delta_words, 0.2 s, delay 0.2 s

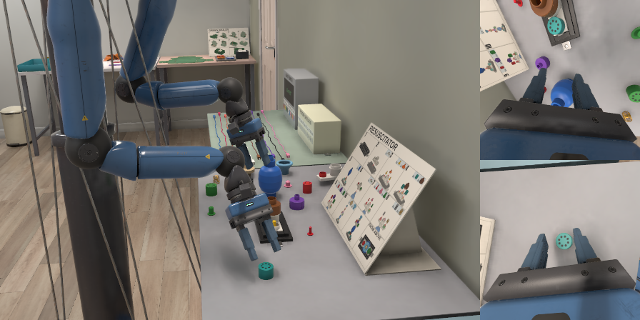R 39 558 974, 34 80 -50, -91 14 -39, 47. L 38 475 1343, 33 94 -11, -85 34 41, 48. Base. Camera 623, -1 33 94, 100 3 0

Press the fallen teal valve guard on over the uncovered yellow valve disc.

R right 1 down 3 tipaway 14 cw 8 tipleft 4 L right 0 B500500500
